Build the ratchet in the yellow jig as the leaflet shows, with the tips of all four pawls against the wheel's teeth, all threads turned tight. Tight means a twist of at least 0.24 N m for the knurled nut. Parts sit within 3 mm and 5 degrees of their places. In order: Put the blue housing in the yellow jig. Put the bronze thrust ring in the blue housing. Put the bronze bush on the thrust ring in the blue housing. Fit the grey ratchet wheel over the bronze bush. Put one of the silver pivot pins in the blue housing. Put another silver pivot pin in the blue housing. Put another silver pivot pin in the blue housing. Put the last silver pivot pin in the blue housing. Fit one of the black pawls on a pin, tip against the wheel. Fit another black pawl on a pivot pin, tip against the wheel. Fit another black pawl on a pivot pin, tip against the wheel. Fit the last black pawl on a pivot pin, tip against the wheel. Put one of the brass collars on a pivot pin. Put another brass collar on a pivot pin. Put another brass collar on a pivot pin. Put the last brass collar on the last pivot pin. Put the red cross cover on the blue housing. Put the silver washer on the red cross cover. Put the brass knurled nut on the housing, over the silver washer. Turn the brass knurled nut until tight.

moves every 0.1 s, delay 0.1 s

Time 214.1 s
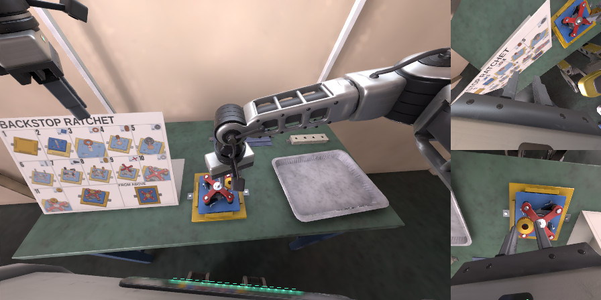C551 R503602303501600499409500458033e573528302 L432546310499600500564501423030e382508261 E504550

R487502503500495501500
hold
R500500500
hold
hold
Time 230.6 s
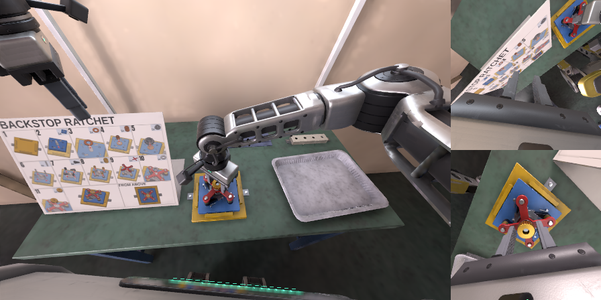C551 R497608303500600500414500551042e566533303 L432546310500600500564500423030e382508261 E504550

R500501500500448500500
R500500500500448500500
R500500500500448500500
R500500500500448500500
R500500500500448500500
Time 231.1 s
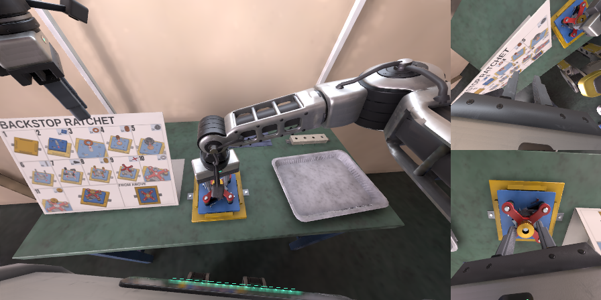C551 R497608303500600501410500457042e566532303 L432546310500600500564500423030e382508261 E504550

R500500500500452500500
R500500500500470500500
hold
hold
R500500500500500500460
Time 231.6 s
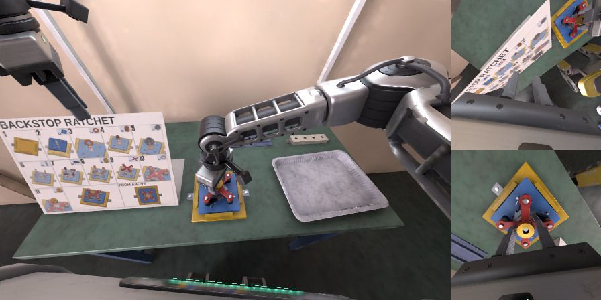C551 R497608303499600500455500411042e566531303 L432546310500600500564500423030e382508261 E504550

R500500500500500500460
R500500500500500500460
hold
R500500500500504500500
R500500500500522500500e498497501
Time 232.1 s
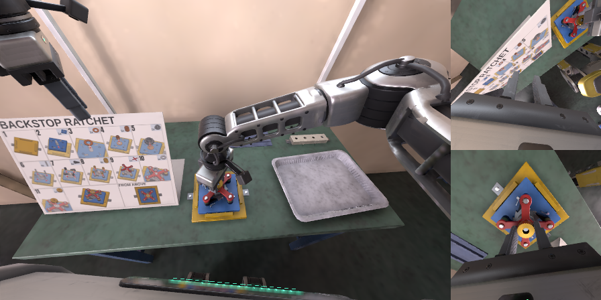C551 R497608303499600500455500410033e566531303 L432546310500600500564500423030e382508261 E504550

R500500500500542500500
R500500500500552500500
R500500500500554500500
R500500500500554500500
R500500500500553500500
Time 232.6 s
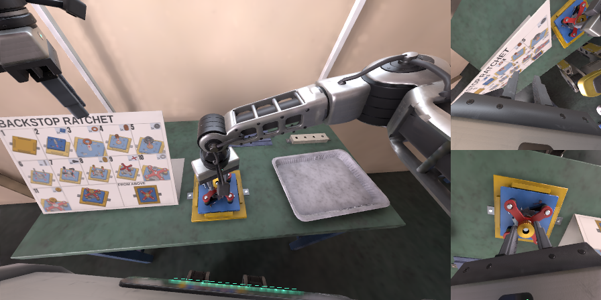C551 R497607303500600501407500463033e566530303 L432545310500600500564500423030e382507261 E504550

R500500500500553500500
R500500500500554500500
R500499500500554500500
R500499500500554500500
R500499499500554500500
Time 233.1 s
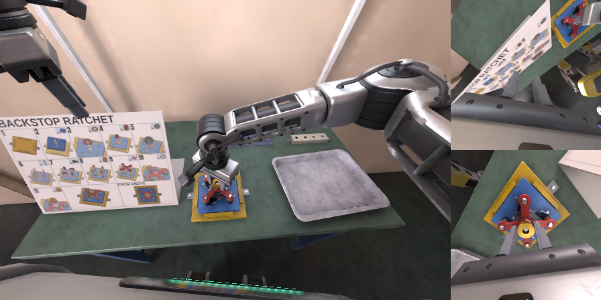C551 R497607303500600501419500559033e566532303 L432545310500600500564500423030e382507261 E504550

R500499500500553500500
R500499500500553500500
R499499500500554500500
R499499500500554500500
R500499500500553500500
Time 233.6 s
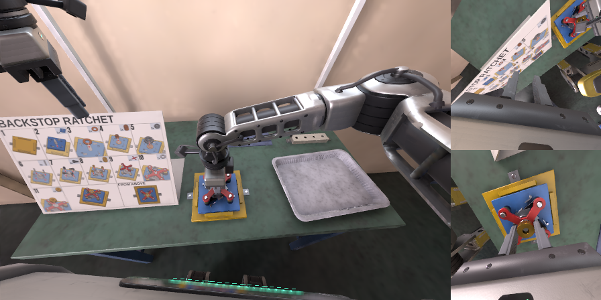C551 R497607303501600500507500600033e566535303 L432545310500600500564500423030e382507261 E504550

R500499500500553500500
R500499500500554500500e501502499
R499499500500554500500
R499499500500554500500
R500499500500554500500
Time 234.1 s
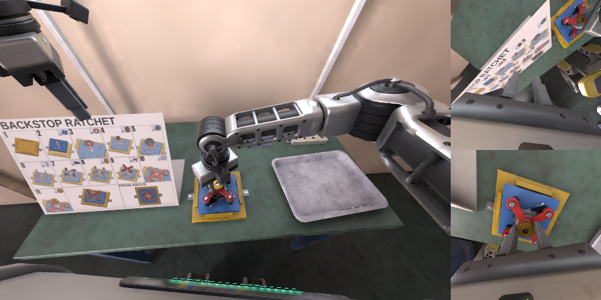C551 R497609303500600499588500548033e567539302 L432547310500600500564501423030e382508261 E504550

R500499500500553500500
R500499500500553500500
R500499500500554500500e500502500
R500499500500554500500
R500499500500550500500
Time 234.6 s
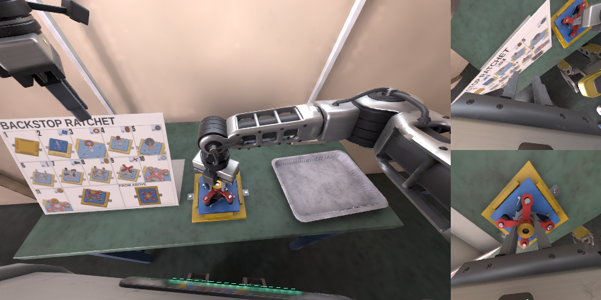C551 R497609303500600499587500451033e568541302 L432546310500600500564500423030e382508261 E504550

R500498500500531500500
R500498500500511500500
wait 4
R500497500
hold
hold
R500496500500500500510
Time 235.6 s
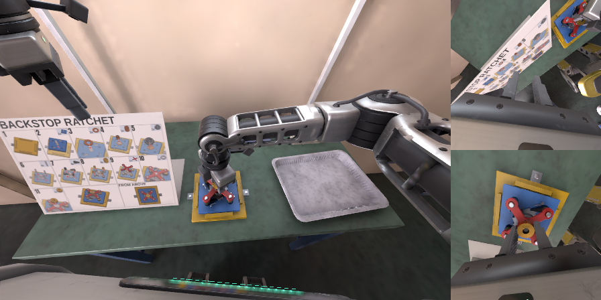C551 R497608303499600500555500416033e569543302 L432546310500600500564500423030e382508261 E504550

R500496500500500500509
R500499499
hold
R500501500500488499500
R500501500500466499500
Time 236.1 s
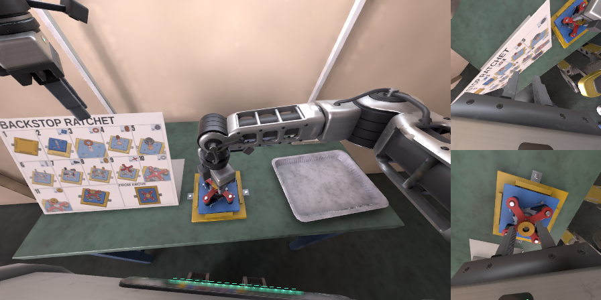C551 R497607303499600500555500416042e569542302 L432546310500600500564500423030e382508261 E504550

R500500500500452500500
R500500499500447500500
R500500500500446500500
R500500500500447500500
R500500500500447500500
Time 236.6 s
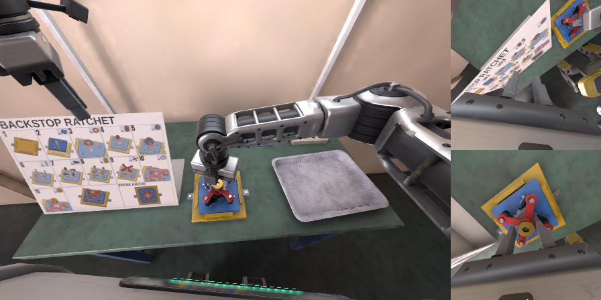C551 R497607303500600500599500484042e567540302 L432546310500600500564500423030e382508261 E504550

R500500500500446500500
R500500500500447500500
R500500500500447500500
R500500500500446500500
R501500500500446500500
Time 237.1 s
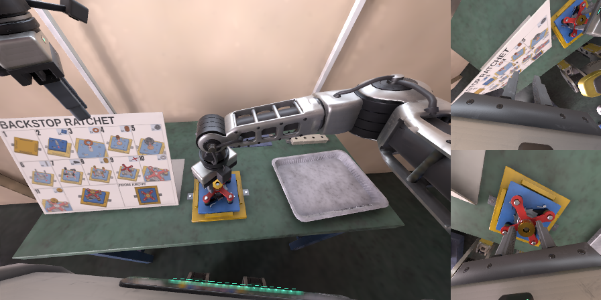C551 R497607303501600500567500575042e567537303 L432546310500600500564500423030e382508261 E504550

R500500500500447500500
R500500500500447500500
R500500500499447500500
R500500500499447500500
R500500500500446500500
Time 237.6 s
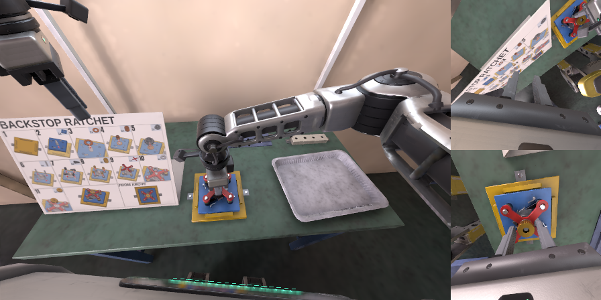C551 R497607303500600500472500596042e567535303 L432546310500600500564500423030e382508261 E504550

R500500500500446500500
R500500500500447500500
R500500501500447500500e499492501
R500500500500446500500 Le500500500
R500499500500446500500
